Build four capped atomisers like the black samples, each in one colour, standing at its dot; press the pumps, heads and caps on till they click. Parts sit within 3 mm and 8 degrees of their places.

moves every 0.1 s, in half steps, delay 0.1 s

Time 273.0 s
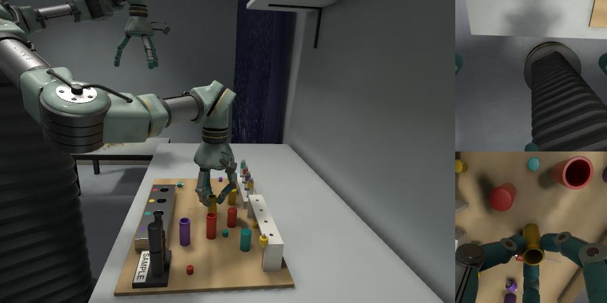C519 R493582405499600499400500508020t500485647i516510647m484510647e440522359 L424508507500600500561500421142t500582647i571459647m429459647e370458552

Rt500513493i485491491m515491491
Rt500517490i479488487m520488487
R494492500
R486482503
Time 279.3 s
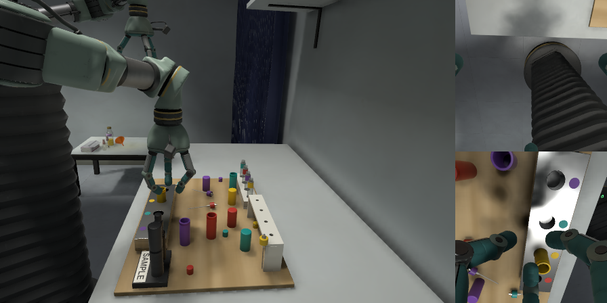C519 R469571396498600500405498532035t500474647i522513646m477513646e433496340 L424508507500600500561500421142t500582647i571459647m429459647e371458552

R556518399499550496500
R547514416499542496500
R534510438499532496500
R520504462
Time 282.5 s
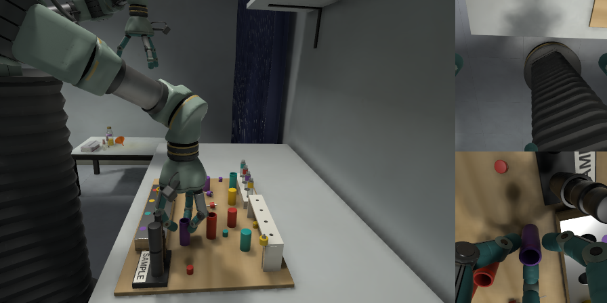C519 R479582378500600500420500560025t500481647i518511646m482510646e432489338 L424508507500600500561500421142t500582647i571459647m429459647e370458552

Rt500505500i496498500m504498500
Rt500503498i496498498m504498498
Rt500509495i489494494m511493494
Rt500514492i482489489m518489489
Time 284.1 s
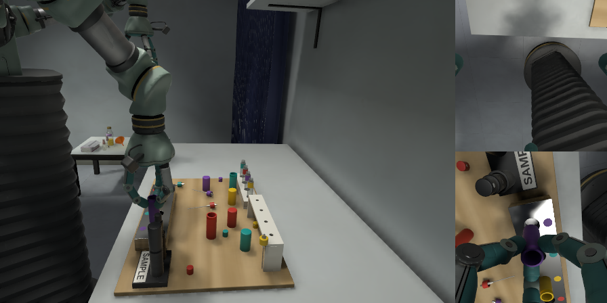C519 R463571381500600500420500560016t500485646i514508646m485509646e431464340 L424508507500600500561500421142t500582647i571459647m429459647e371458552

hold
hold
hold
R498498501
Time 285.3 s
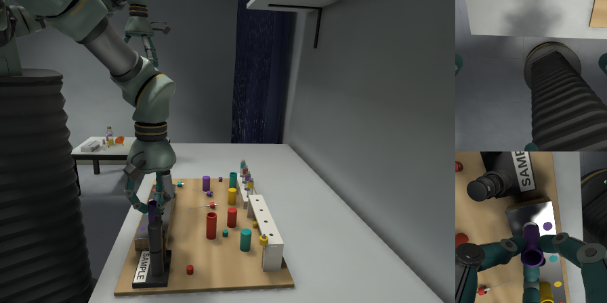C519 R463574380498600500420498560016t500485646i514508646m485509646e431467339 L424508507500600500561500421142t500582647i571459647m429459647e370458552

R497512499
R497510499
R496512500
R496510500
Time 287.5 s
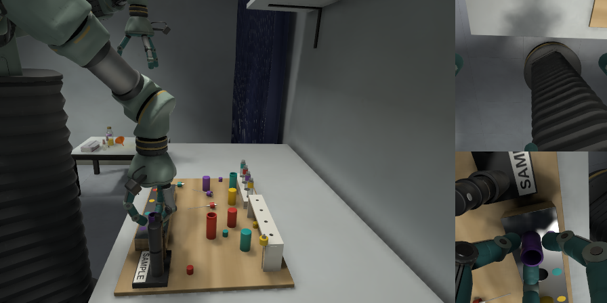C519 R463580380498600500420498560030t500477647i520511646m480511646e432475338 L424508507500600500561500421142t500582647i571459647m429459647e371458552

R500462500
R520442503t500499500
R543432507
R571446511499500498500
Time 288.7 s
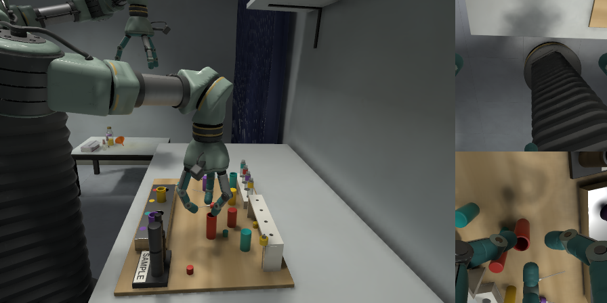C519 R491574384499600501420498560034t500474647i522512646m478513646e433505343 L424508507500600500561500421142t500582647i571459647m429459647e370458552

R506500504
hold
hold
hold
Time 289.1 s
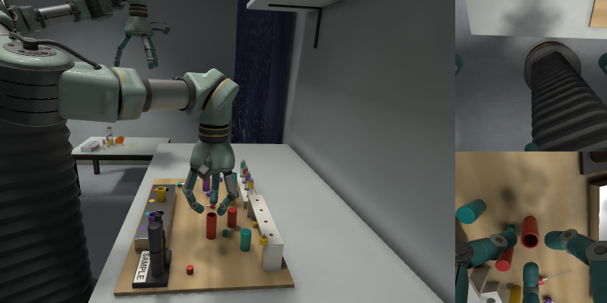C519 R493575385499600500420499560034t500474647i522512646m478513646e435509345 L424508507500600500561500421142t500582647i571459647m429459647e370458552

hold
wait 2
R497496499
hold
hold
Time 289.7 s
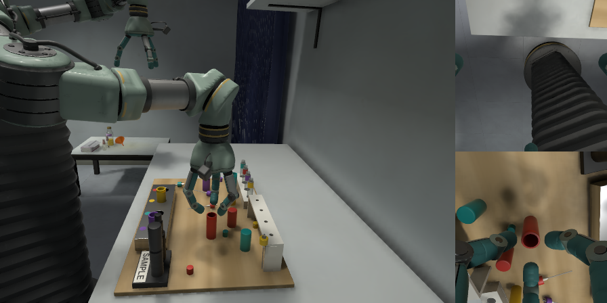C519 R494575385499600500420499560034t500474647i522512646m478513646e435509345 L424508507500600500561500421142t500582647i571459647m429459647e370458552

hold
hold
R496502501
R496510501
R496524500497500499500
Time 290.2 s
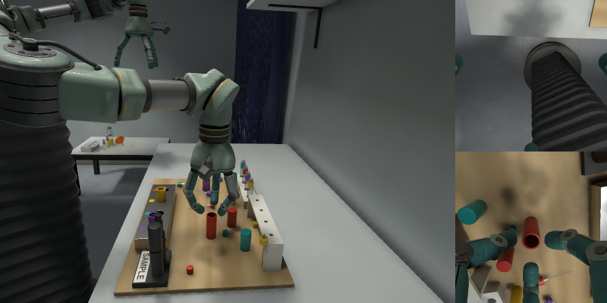C519 R494575385500600500420499560034t500474647i522512646m478513646e435509345 L424508507500600500561500421142t500582647i571459647m429459647e370458552

R497534499
R497534499
R497528499
R496516500
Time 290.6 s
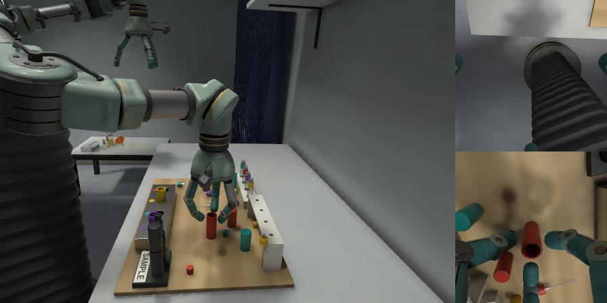C519 R494580385500600499420500560034t500474647i522512646m478513646e435512347 L424508507500600500561500421142t500582647i571459647m429459647e370458552

hold
hold
hold
Rt500504500i497498500m503498500
Rt500505500i496498500m504498500
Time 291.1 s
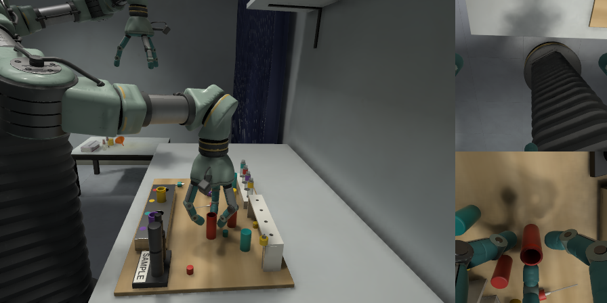C519 R494582384500600499420500560034t500475647i522512646m478513646e434513347 L424508507500600500561500421142t500582647i571459647m429459647e370458552

Rt500505500
Rt500505500i496498500m504498500
Rt500505500i496498500m504498500
Rt500505500i496498500m504498500
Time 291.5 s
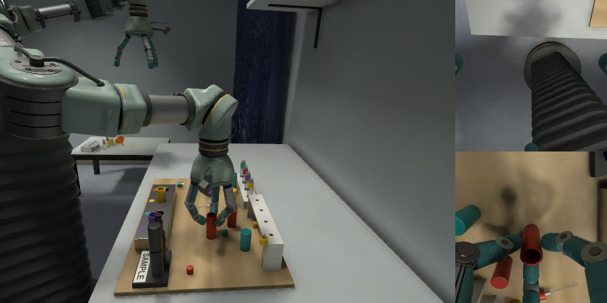C519 R494582384500600499420500560023t500481647i517510646m482510646e434513347 L424508507500600500561500421142t500582647i571459647m429459647e370458552

Rt500505500i496498500m504498500
Rt500503498i496498498m504498498
Rt500509495i489493493m511493493
Rt500514492i482489489m518489489
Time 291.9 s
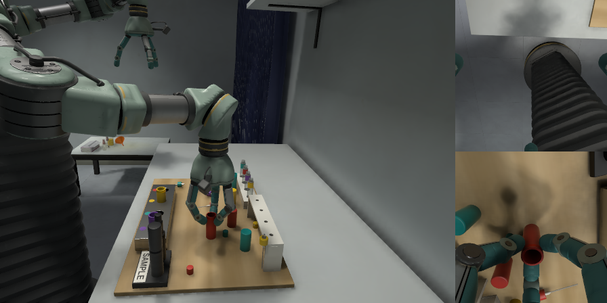C519 R494582384500600499420500560019t500484647i515509647m484509647e434513347 L424508507500600500561500421142t500582647i571459647m429459647e370458552

R496496501t500515492i481488488m519489488
R494484502i482489489
R488472509m519490489
R471458530
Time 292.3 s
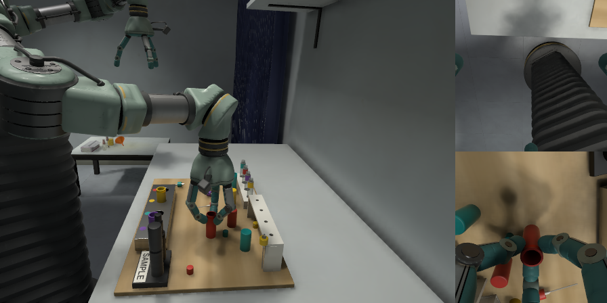C519 R493581385500600499420500560016t500485646i514509646m485508645e434513347 L424508507500600500561500421142t500582647i571459647m429459647e370458552

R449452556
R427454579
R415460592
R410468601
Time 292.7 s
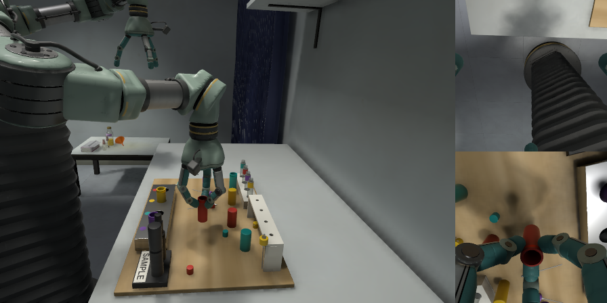C519 R487575393500600499420501560016t500485646i514509646m485508645e435509345 L424508507500600500561500421142t500582647i571459647m429459647e370458552

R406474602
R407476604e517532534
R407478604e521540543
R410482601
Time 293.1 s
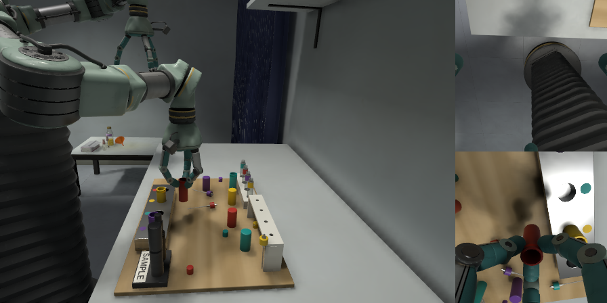C519 R473571409500600499420501560016t500485646i514508646m485509645e437510348 L424508507500600500561500421142t500582647i571459647m429459647e370458552

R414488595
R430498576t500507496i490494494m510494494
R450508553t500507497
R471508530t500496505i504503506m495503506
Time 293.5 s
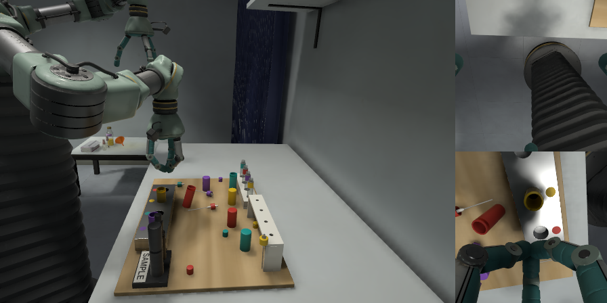C519 R461570423500600499420501560000t500493642i506503641m494503641e440516355 L424508507500600500561500421142t500582647i571459647m429459647e371458552

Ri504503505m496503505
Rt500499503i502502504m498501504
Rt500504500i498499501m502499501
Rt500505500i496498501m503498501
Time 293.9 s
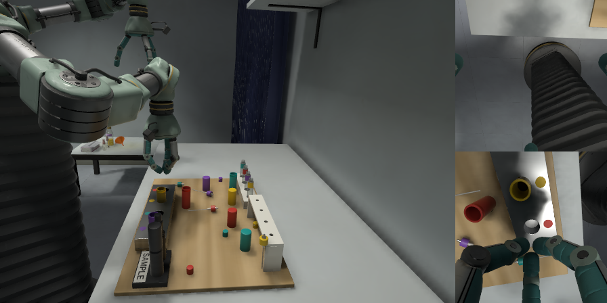C519 R459571425500600499420501560005t500490647i509505647m491505646e441518358 L424508507500600500561500421142t500582647i571459647m429459647e371458552

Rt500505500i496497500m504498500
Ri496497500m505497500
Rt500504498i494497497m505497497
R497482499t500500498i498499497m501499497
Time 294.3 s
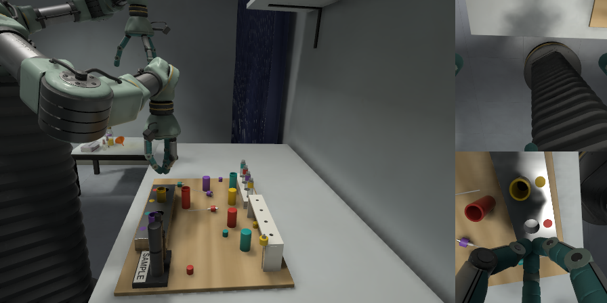C519 R459571425500600499420500560000t500493648i507504648m493504648e441518358 L424508507500600500561500421142t500582647i571459647m429459647e371458552

R497466499t500491499i507504498m493504498
R497450499t500483499i514508499m486508499
R496442500t500484500i514508500m486508500
R496452500m490506501
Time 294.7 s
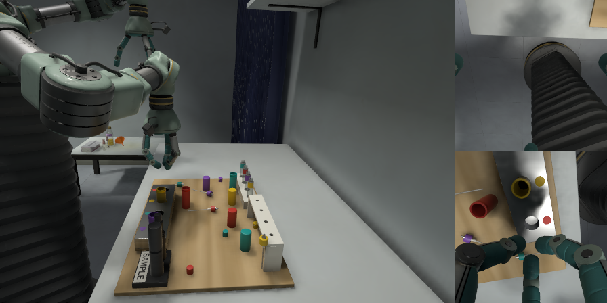C519 R459567425500600499420500560019t500481646i515509646m485509646e442516358 L424508507500600500561500421142t500582647i571459647m429459647e371458552

hold
hold
R498494501
R498496501i501500500
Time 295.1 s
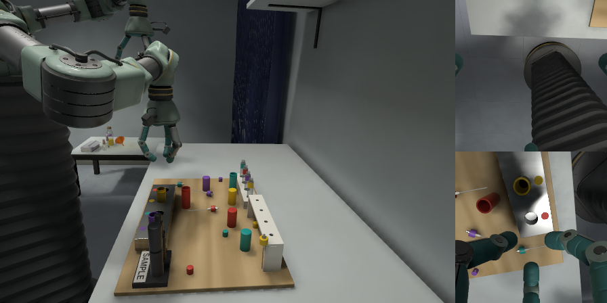C519 R459562425500600499420500560034t500475646i521513646m478513647e443512358 L424508507500600500561500421142t500582647i571459647m429459647e371458552

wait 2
R501498497500496500500
R508500493500490500500
R522510485500478500500
R536522478500468500500
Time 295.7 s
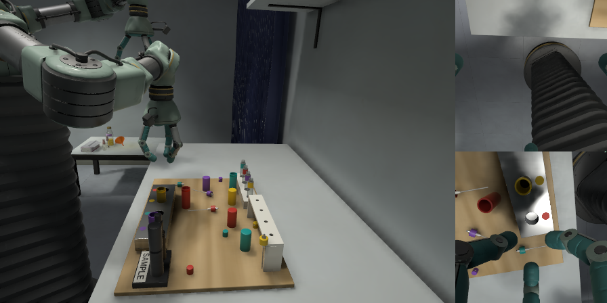C519 R459562425500600499419500559034t500475646i522513646m478513647e443512358 L424508507500600500561500421142t500582647i571459647m429459647e371458552

R547534471500458500500
R552540467500452500500e481536496
R554544467502450499500
R554544467501450497500
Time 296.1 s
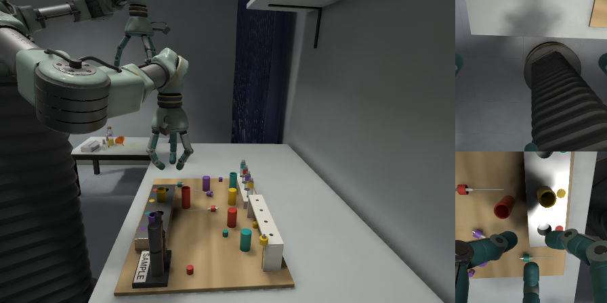C519 R466567421499600499409500542034t500475646i522513646m478513647e441515356 L424508507500600500561500421142t500582647i571459647m429459647e371458552

R545538472501458497500
R533528479499468498500
R518516487499480498500
R508508493
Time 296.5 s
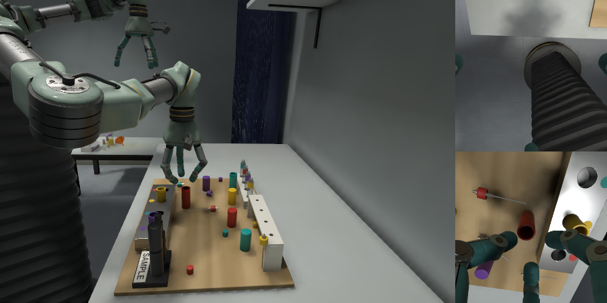C519 R474573417500600500402500520034t500475646i522513646m478513647e438520356 L424508507500600500561500421142t500582647i571459647m429459647e371458552

hold
R499498498500498500500
hold
hold
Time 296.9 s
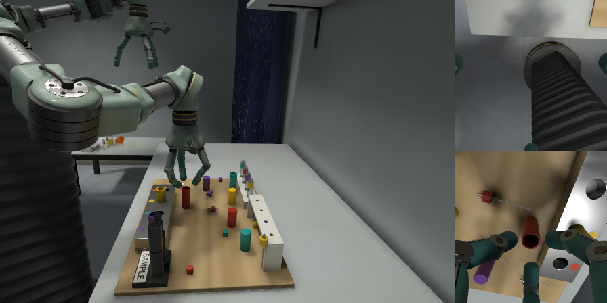C519 R475575416500600500401500516034t500475646i522513646m478513647e438521356 L424508507500600500561500421142t500582647i571459647m429459647e371458552

R496502501
R496510501
R496524501
R496534501
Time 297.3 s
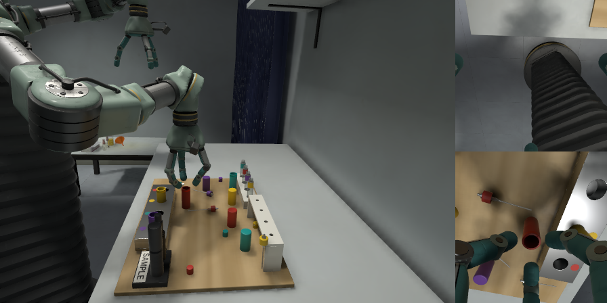C519 R475575416500600500401500515034t500475646i522513646m478513647e438521356 L424508507500600500561500421142t500582647i571459647m429459647e371458552

R496536501500498500500
R496530501
hold
hold
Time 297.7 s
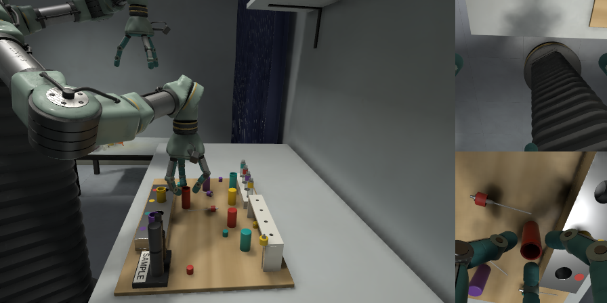C519 R475581416500600500401500515034t500475646i522513646m478513647e437524357 L424508507500600500561500421142t500582647i571459647m429459647e371458552

hold
hold
hold
Rt500505500i496498500m504497500
hold
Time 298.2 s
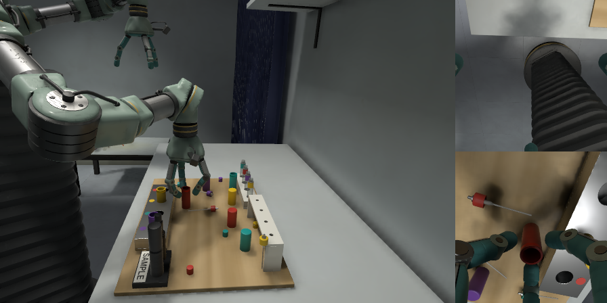C519 R475582416500600500401500515034t500475646i522513646m478513647e436525357 L424508507500600500561500421142t500582647i571459647m429459647e371458552

Rt500505500i496498500m504497500
Rt500505500i496498500m505498500
Rt500505500i496498500m505498500
Rt500505500i496498500m505498500
